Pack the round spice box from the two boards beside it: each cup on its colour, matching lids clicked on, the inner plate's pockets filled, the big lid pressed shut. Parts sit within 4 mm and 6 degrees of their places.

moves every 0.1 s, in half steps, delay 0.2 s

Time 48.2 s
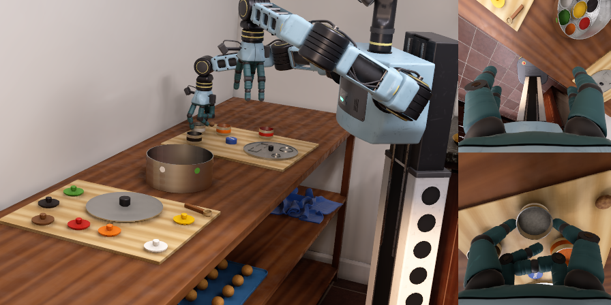C518 R483680882500600500563500578051t519466631i519534632m481481583r481506618e552606854 L516609725500600500478500598112t519566631i519434631m481434631r481566631e556567660

Rt500507499i500493498
Rt500508498i500491498
Rt500508498i500489498
Rt500508498i500487498
Rt500508499
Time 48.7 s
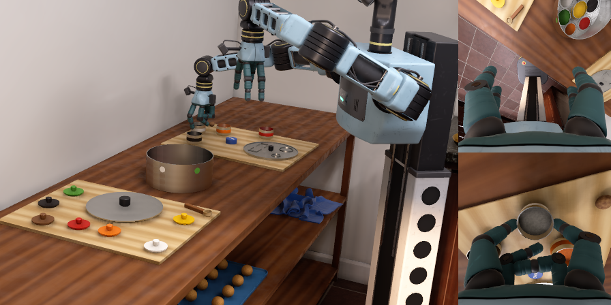C518 R483680882500600500563500578049t519468631i519534631m481481583r481506618e552606854 L516609725500600500479500598112t519566631i519434631m481434631r481566631e556567660

hold
hold
hold
hold
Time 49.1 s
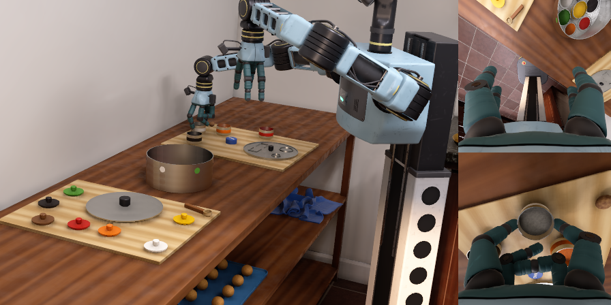C518 R483680882500600500563500578049t519469631i519534631m481481583r481506618e552606854 L516609725500600500478500598112t519566631i519434631m481434631r481566631e556567660

R503496495
hold
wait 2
R502478488500496500500 L498500474500496500500
R500456474500490500500 L492500449500490500500
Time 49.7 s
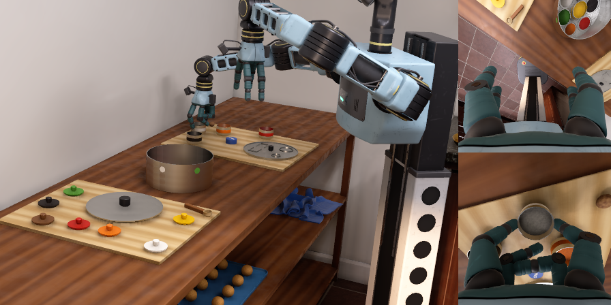C518 R483680882500600500563500578049t519469631i519534631m481481583r481506618e552606854 L516609725500600500478500598112t519566631i519434631m481434631r481566631e556567660

R496436444500480500500 L488498419500484500500
R492426414500468502500 L489498397500480500500
R487430385500456500500 L491498386500480500500
R484442365500448500500 L495500382500478500500
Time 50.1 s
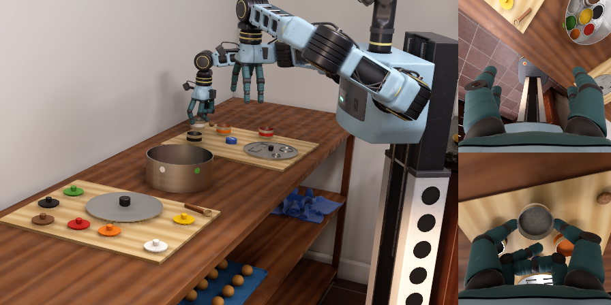C518 R482673876500600500557500582049t519469631i519534631m481481583r481506618e555604856 L514609716500600500473500596112t519566631i519434631m481434631r481566631e557568655

R483456353498444500500 L501500383500478500500
R482468347498442500500e474492486 L505500384498478500500e528510454
R481472345498440498500 L512498385498478500500e552510438
R481472343500438498500 L518498386498478500500e556510439
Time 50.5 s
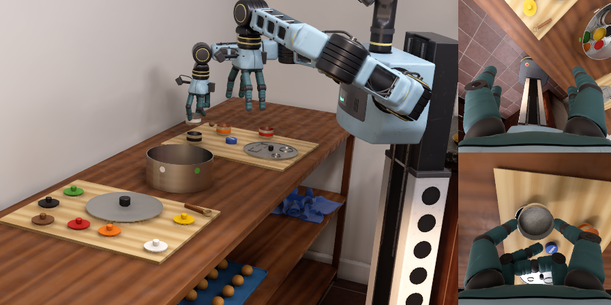C518 R479664854500600501531500595049t519469631i519534631m481481583r481506618e556601857 L513610696500600501460499592112t519566631i519434631m481434631r481566631e564570642

R481472343500438500500 L524498387500476500500e560514439
R483474343498440500500 L530500388500476500500e559516445
R483474345498440500500 L535500392500476500500
R483476345498440500500 L539498395498478500500
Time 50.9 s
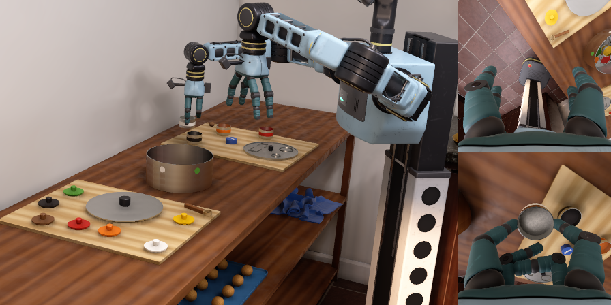C518 R476660827500600501495499600049t519469631i519534631m481481583r481506618e549600853 L516609677500600501448499586112t519566631i519434631m481434631r481566631e573572631

R483478345498440500500 L544498399498478498500
R481480345498440500500 L546500402498478498500
R481486345498440500500 L551500406498478498500
R481494345500440500500 L555500409500478500500
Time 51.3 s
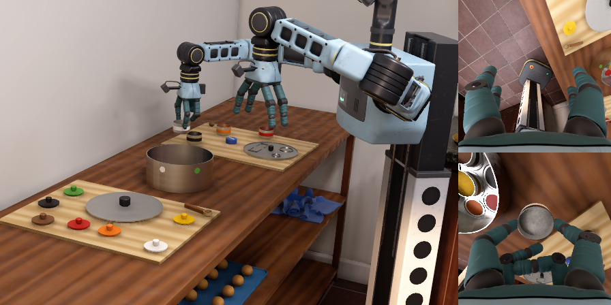C518 R472656801500600500460500592049t519469631i519534631m481481583r481506618e539600844 L522609659500600501437499578112t519566631i519434631m481434631r481566631e584576622

R483502345500440500500 L560498412500478500500
R484506347498440500500 L561498420500478500500
R485508355498444502500 L553498434498482498500
R485510369498450502500 L543498451498486498500
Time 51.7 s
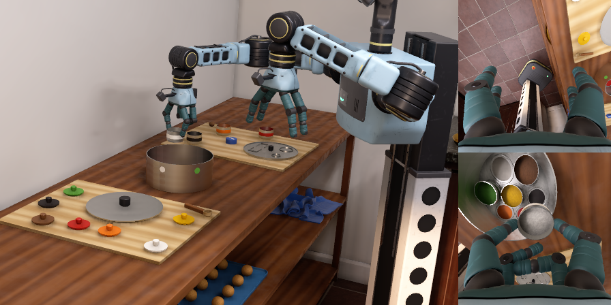C518 R469655774501600501430500572049t519469631i519534631m481481583r481506618e527601827 L531610643499600501428499569112t519566631i519434631m481434631r481566631e597581616

R489508397498460502500e478500406 L527498474
R491506425498470502500e488494429 L515498490
R494502458498482502500e494496456 L506498499500498498500e502498500
Le496492503
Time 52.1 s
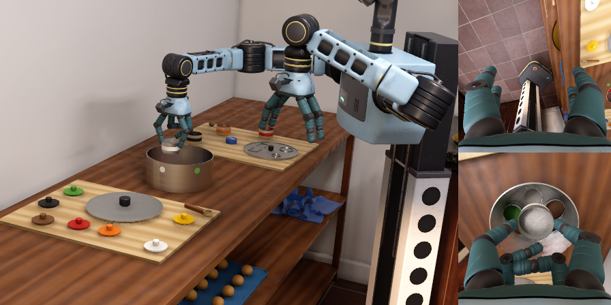C518 R466657752501600501413501549049t519469631i519534631m481481583r481506618e520602808 L538610635499600500422499563112t519566631i519434631m481434631r481566631e605585614

hold
hold
hold
hold
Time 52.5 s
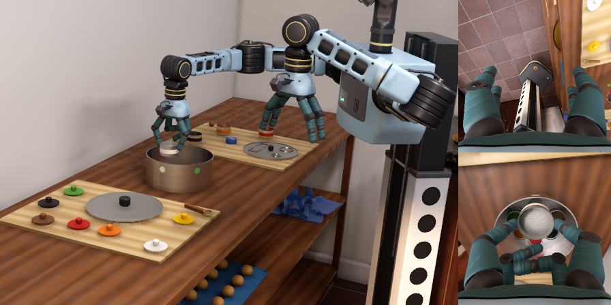C518 R465657749500600500410500544049t519469631i519534631m481481583r481506618e520601803 L538610635500600500422500563112t519566631i519434631m481434631r481566631e605584614

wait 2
R503500506 L503498504
hold
R501500506
L503498504
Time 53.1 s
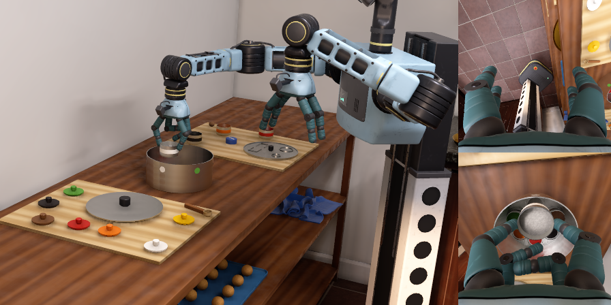C518 R465657749500600500410500544049t519469631i519534631m481481583r481506618e520601803 L538610635500600500422500563112t519566631i519434631m481434631r481566631e605584614

hold
hold
R504524501
R506550501
R506584501
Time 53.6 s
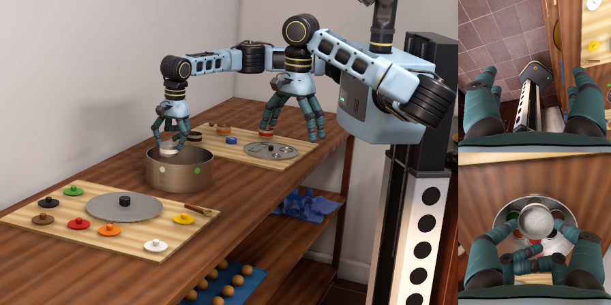C518 R465657749500600500410500544049t519469631i519534631m481481583r481506618e520602804 L538610635500600500422500563112t519566631i519434631m481434631r481566631e605584614

R502602502
R503598504
R503578504
R502552502
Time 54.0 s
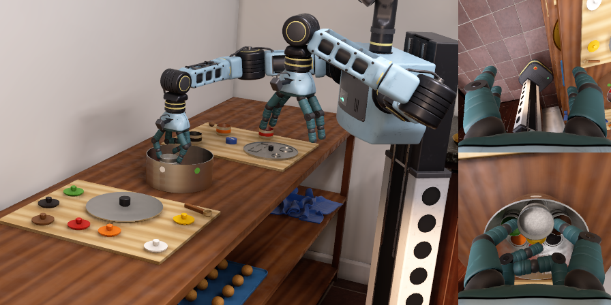C518 R466669749501600500410500544049t519469631i519534631m481481583r481506618e520607803 L538609635500600500422500563112t519566631i519434631m481434631r481566631e605584614

R502534502
R502518502
hold
hold
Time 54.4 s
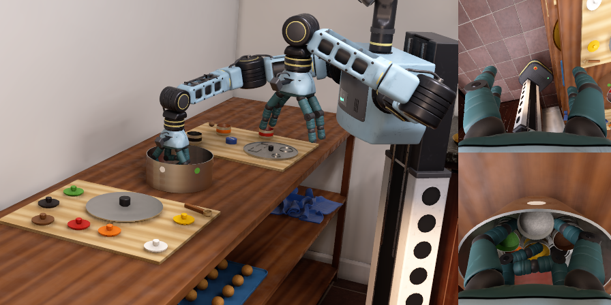C518 R466681749501600500410500544049t519469631i519534631m481481583r481506618e521612801 L538609635500600500422500563112t519566631i519434631m481434631r481566631e605584614

Rt500499500i500495500r500507496
Rt500498501i500492500
Ri500491500r500507496
Rt500489500i500499500r500507496
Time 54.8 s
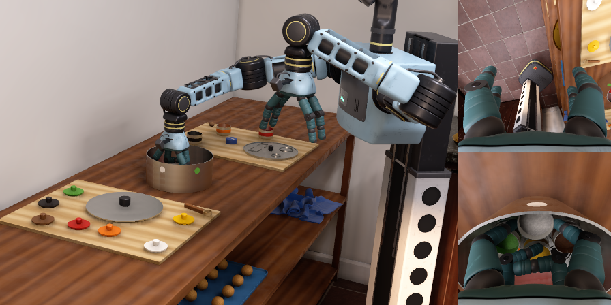C518 R466682749500600500410500544050t519468631i519534631m481481583r481507617e521613801 L538609635500600500422500563112t519566631i519434631m481434631r481566631e605584614

Rt500485498i500503500
Rt500489498i500507499
R502500502t500500499i500509499
Rt500508500i500505499
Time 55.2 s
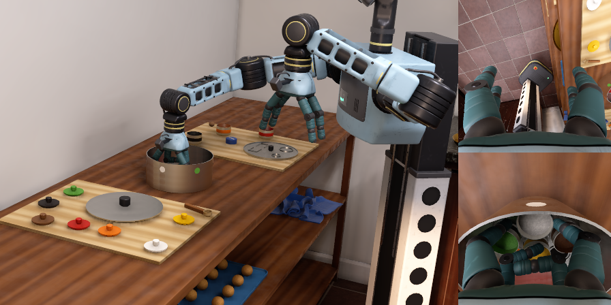C518 R466682749500600500410500544063t519455631i519535631m481481583r481507617e521613801 L538610635500600500422500563112t519566631i519434631m481434631r481566631e605584614

Rt500507501i500499500r500507497
hold
hold
Ri500498500
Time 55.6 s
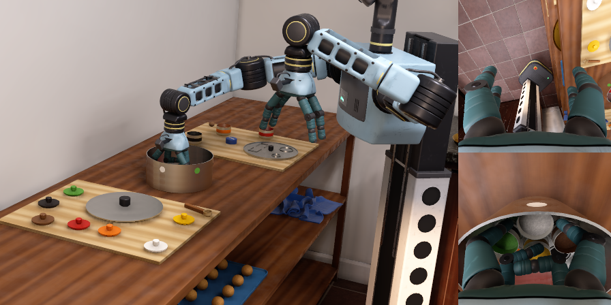C518 R466682749500600500410500544063t519461631i519540631m481481583r481507617e521613801 L538609635500600500422500563112t519566631i519434631m481434631r481566631e605584614

Rr500507496
hold
Rr500508495
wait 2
R503478504r500508495e496484503
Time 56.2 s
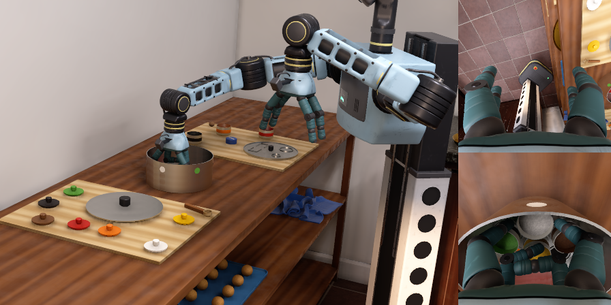C518 R466682749500600500410500544060t519461631i519538631m481481583r481508617e521613801 L538610635500600500422500563112t519566631i519434631m481434631r481566631e605584614

R503452504
R503420504r500505497
R503404506500498500500i500501500r500503498
R507410519500490500500
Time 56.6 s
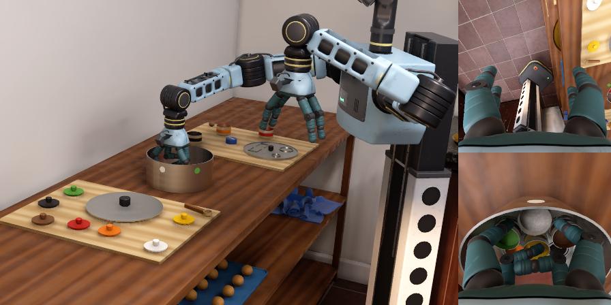C518 R466677749500600500410500544060t519461631i519538631m481482583r481508617e521611802 L538610635500600500422500563112t519566631i519434631m481434631r481566631e605584614

R512428539500480500500r500503498
R519454572500462500500r500503498
R525474603500444498500 L503498504
R533486631502430498500e537488612
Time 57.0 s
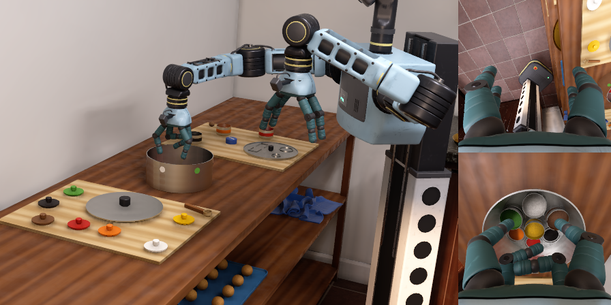C518 R467663753499600500407499538060t519461631i519538631m481481583r481506617e520605807 L538610635500600500422500563112t519566631i519434631m481434631r481566631e605584614

R537492644502422498500r500504498e550488618
R540496652502418498500e559490615
R541500654500416498500e569494609
R541504656500414498500e575496600
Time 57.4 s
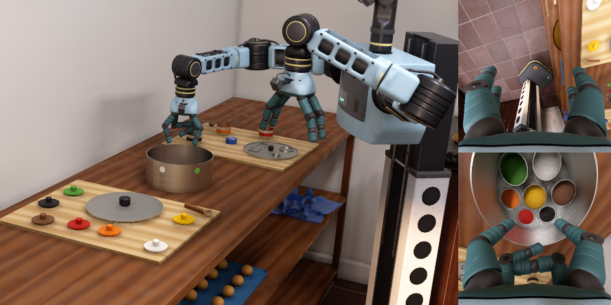C518 R472660774499600500400499498061t519461631i519538631m481481583r481506618e526603825 L538609635500600500422500563112t519566631i519434631m481434631r481566631e606584614

R541510656502414498500e578494590
R541514654502416498500
R541518654502416498500
R541522654502416498500
